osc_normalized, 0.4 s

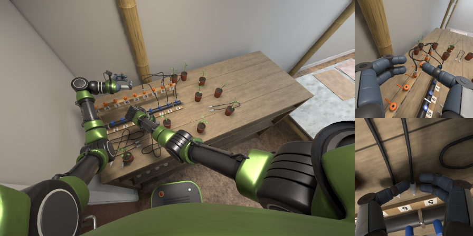R 549 124 860, 10 9 -99, -8 99 8, 17, tips 0 -16 128, 12 18 130, -12 18 131. L 723 189 1147, 67 -67 -31, -70 -71 0, 27, tips 0 23 129, 12 -22 130, -12 -21 131. Base. Camera 100 -7 1708, 51 -7 -86, -13 -99 0

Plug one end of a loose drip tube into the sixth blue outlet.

[0.011, -0.003, -0.046, 0.007, 0.000, 0.000, 0.63, 0.000, -0.012, 0.012, 0.000, 0.000, 0.000, 0.000, 0.000, 0.000, -0.003, -0.002, 0.002, 0.000, 0.000, 0.000, 0.56, 0.000, 0.000, 0.000, 0.000, 0.000, 0.000, 0.000, 0.000, 0.000, 0.000, 0.000, 0.000]
